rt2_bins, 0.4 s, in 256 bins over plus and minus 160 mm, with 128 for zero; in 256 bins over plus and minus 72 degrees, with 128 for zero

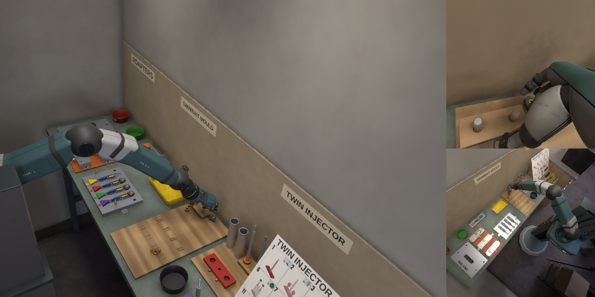R -62 -717 56, 34 -17 -92, -67 -74 -11, 52, tips 15 1 124, 15 93 126, 7 43 74. Base. Camera -890 -76 1069, 63 -53 -57, -58 -81 12

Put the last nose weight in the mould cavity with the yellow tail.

0 126 128 114 128 128 127 117 128 128 128 128 128 128 128 128 128 128 128 128
